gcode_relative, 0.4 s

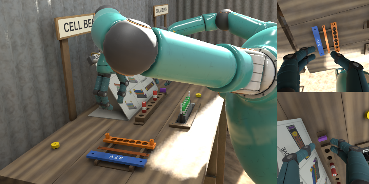R 579 -238 926, -1 1 -100, -100 -1 1, 40, tips 0 -29 145, 12 28 147, -12 28 146. L 384 336 1042, 0 0 -100, -1 -100 0, 39, tips 0 29 146, 12 -27 146, -12 -27 146. Base. Camera -141 905 1322, 58 -76 -31, -80 -59 -4

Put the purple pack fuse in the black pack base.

T1 G91 G1 X0.7 Y-0.3 Z-9.8 A0.0 B0.0 C0.0 S40.0
T2 G91 G1 X0.0 Y0.0 Z0.0 A0.0 B0.0 C0.0 S39.3
